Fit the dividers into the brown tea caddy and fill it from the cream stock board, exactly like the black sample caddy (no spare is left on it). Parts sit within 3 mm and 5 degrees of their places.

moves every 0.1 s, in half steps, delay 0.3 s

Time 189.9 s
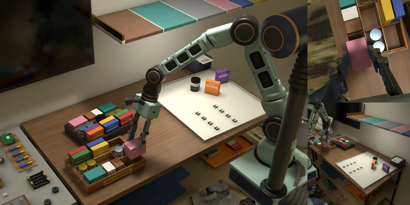C535 R486761559474594480440501580046e575644566

hold
R499506498499500502500
R498512499497498503500
R500518500
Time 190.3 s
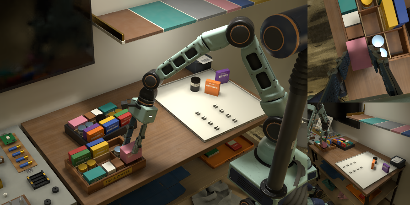C535 R483763557473594480440500580046e573646566

R500524500
R499530498
R500536500
R502534499
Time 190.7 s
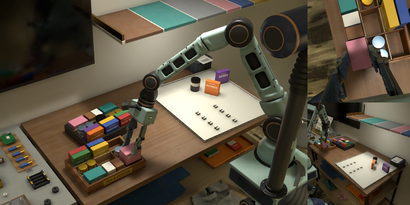C535 R483766557472593478439500579046e572647568

R500526500501500502500
R500514500
hold
hold
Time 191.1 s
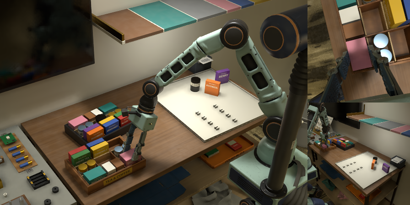C535 R483773557472593478439501579046e569650570

R501502502500500500510
R501502502500500500506
hold
hold
